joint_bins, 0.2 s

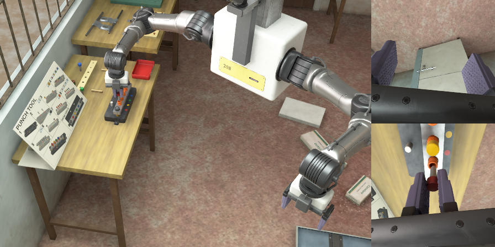R joints -31 66 21 125 67 -92 -15, 302 -474 123, 0 0 -100, -63 78 0, 16. L joints 123 53 -119 63 108 -98 6, 577 511 436, 0 0 -100, 0 100 0, 94. Torso joints 366. Base. Camera 1327 685 1428, -57 -44 -70, -62 78 2

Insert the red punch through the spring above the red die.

128 128 126 127 127 130 128 0 128 128 128 128 128 128 128 255 128 128 128 128
